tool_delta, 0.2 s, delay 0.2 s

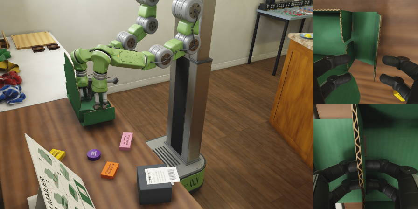R -390 799 1429, -1 100 -1, 45 0 -89, 0, tips 18 -8 128, 18 5 129, -18 5 128, -18 -10 129. L -261 673 1159, -19 98 9, 43 17 -88, 50, tips 18 33 132, 18 -32 132, -18 -33 132, -18 33 132. Base. Camera 800, 2 50 87, 100 -3 0

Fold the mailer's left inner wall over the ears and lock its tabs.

R505500509500502499500t500512492i500480486m500480487r500523486 L512556497531513493500t500500500i500499500m500499500r500500500 B500500500
